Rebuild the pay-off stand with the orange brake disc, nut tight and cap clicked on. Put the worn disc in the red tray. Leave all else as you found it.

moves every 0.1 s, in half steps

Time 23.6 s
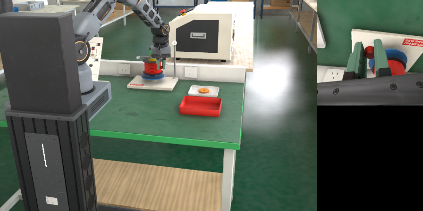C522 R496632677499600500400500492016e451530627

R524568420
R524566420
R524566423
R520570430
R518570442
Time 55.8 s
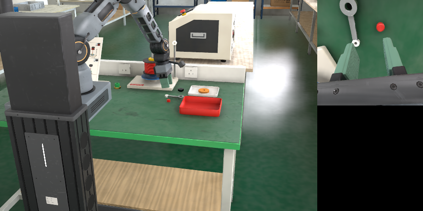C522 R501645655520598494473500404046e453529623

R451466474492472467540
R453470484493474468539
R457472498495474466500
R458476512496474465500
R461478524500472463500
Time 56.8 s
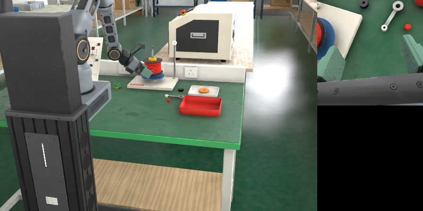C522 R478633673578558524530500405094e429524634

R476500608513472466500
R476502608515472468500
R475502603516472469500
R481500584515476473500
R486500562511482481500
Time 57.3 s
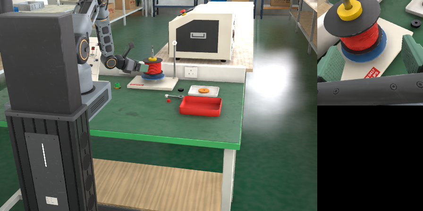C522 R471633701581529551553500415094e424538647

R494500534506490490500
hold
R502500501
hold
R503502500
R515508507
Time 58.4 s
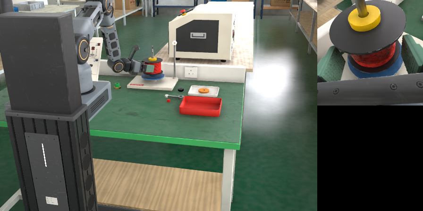C522 R479637711580524555557500418094e430547651

R528502519
R524502518500500500488
R516500511
R507500504
hold
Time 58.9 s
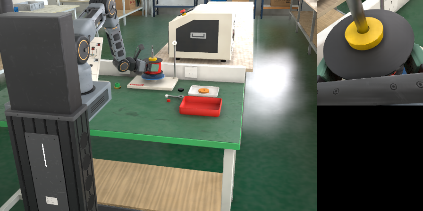C522 R484637715580524555557500418091e432549651

hold
hold
hold
R500474500
R500446500
R500418500
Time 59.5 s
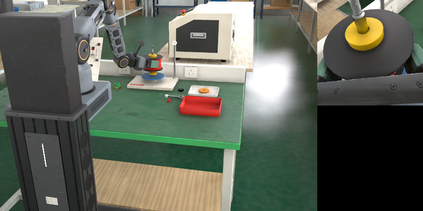C522 R484630715580525555557500418091e432545649

R498408499
R500404500
R500406500
R500408500
R500410500
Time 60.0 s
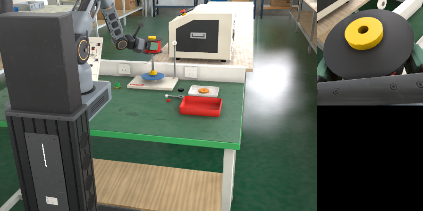C522 R484606715580525555557500418091e428528638

R495412496
R490418487501502498500
R473442461501510498500
R457474437501516498500
R453508423501520498500
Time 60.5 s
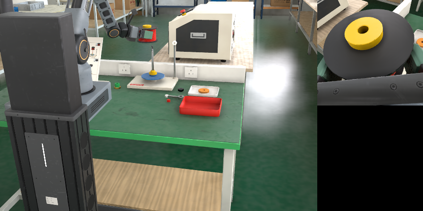C522 R477592705584524548550500413091e422516627

R461538419501522498500
R476566427500522500500
R490584438500522500500
R499594446501522498500
R503598447501520498500
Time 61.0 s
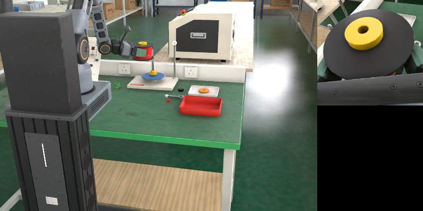C522 R473612687592524530531500405091e420522634

R503596450500520500500
R505594449500520500500
R502594449498520499500
R500592450498518499500
R501588459500516500500
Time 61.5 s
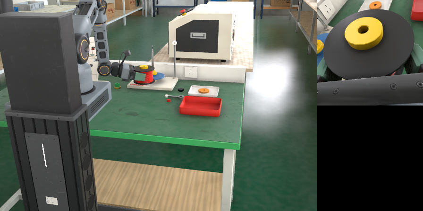C522 R474639673596524513513500401091e423541650

R502584467500512500500
R500570479500508500500
R499552489
R498534496
R500526500500500500510
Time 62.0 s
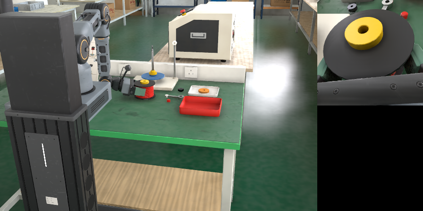C522 R474655669597525508508500400091e424557656

hold
hold
hold
hold
R498502499
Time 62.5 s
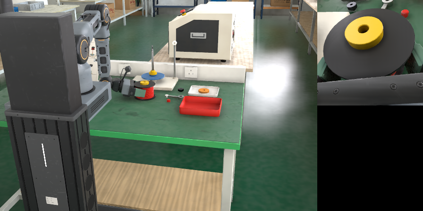C522 R474656670597525508508500400094e424559657

hold
hold
hold
R480498499
R456496496
R440494496
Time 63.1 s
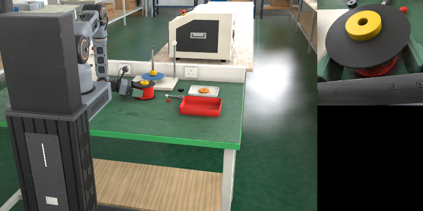C522 R470655669597525508508500400094e420558657

R439490495500500500466
R441472495
R449452495
R470434504499498502500
R498426517499496504500
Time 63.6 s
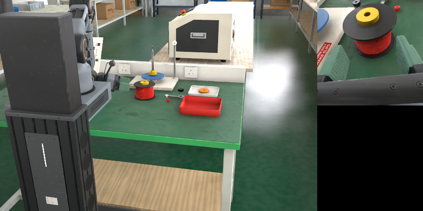C522 R455645669596525509509500400073e408548655

R523446544499492510500
R538474569500490513500
R546492584498488514500
R548500588497486516500
R547502590496484517500
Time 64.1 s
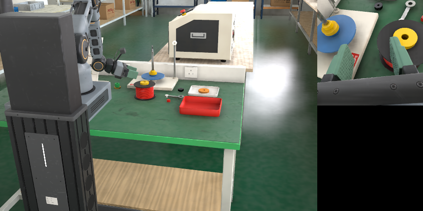C522 R465638687591537517518500402060e417540650

R547502590497484519500
R545502589496484517500
R545502586497484516500
R537502571497488513500
R525502551497490510500
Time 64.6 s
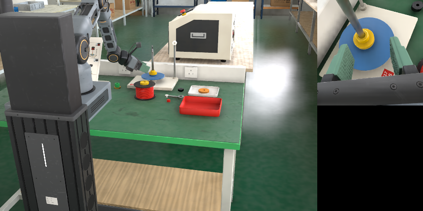C522 R477639710582551527531500405060e425543650

R512502526
R505500510
hold
hold
R517514504
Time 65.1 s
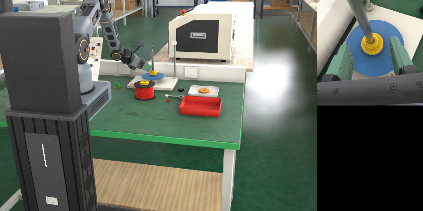C522 R479639713580553528534500406060e427544650

R533526510
R536526513
R532518512502500501474
R520510507
hold
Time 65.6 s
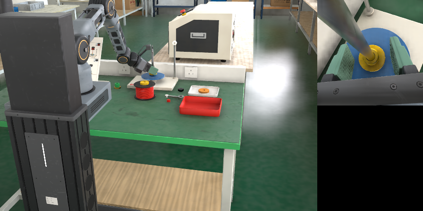C522 R487644716580553528533500406060e432551652

R502500501
hold
hold
hold
hold
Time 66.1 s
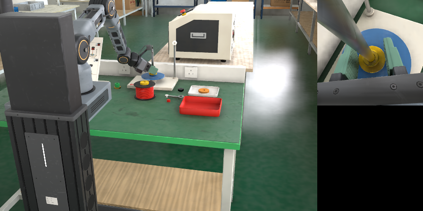C522 R487644716580553528533500406042e432551652

hold
R498474499
R498446499
R498424499
R500416500
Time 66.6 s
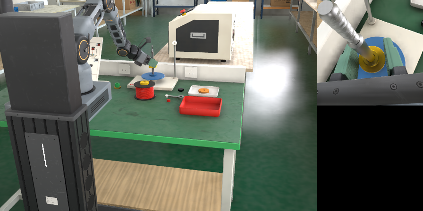C522 R487632716580553529534500406042e431543649

R500412500
R498412499
R500412500
R498414499
R498414499
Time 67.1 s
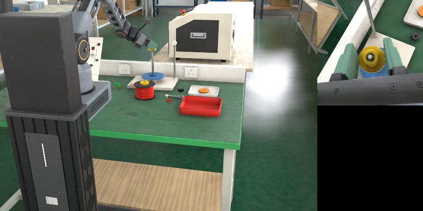C522 R487608716580553529534500406042e428529640

R494420498
R478450486
R458486475
R438520465
R426542458
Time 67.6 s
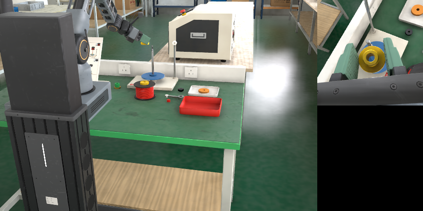C522 R476602709580553529534500406042e422521633

R421552454
R421554454
R421554454
R420554452
R420554452
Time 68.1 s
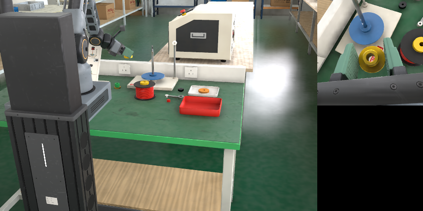C522 R454617696580553529534500406042e413520633

R420554455
R420554455
R420556452
R420554452
R421554454
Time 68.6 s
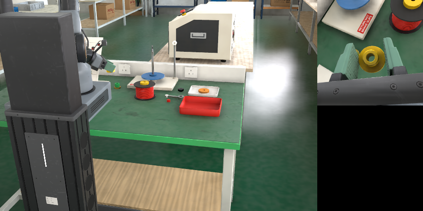C522 R432631684580553529534500406042e400525638

R421554454
R420554452
R418552454
R420554455
R429558460
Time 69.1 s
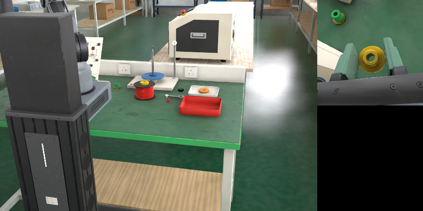C522 R410646671580552529534500406042e381535641

R442562466
R463560479
R484554491
R496540499
R499526502499500502518
